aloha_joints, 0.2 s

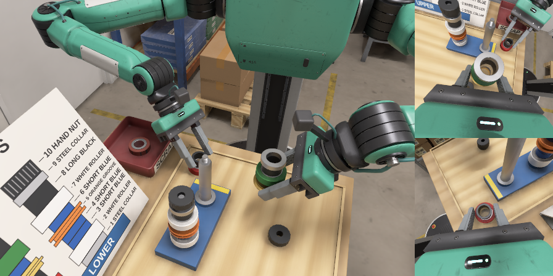R joints 77 62 -84 131 -105 48 9, 495 -133 47, 32 59 -74, 88 -47 1, 45. L joints 85 38 -78 99 110 -63 147, 594 31 132, -2 -67 -74, -100 1 1, 57. Torso joints 555. Camera 1002 25 613, -70 -19 -69, -26 96 0
[1.482, 0.659, -1.360, 1.732, 1.911, -1.108, 2.560, 0.52, 1.339, 1.078, -1.471, 2.283, -1.838, 0.835, 0.154, 0.41, 0.555]

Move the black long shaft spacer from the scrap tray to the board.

[1.483, 0.659, -1.359, 1.733, 1.913, -1.108, 2.560, 0.42, 1.338, 1.078, -1.471, 2.283, -1.840, 0.834, 0.154, 0.61, 0.555]
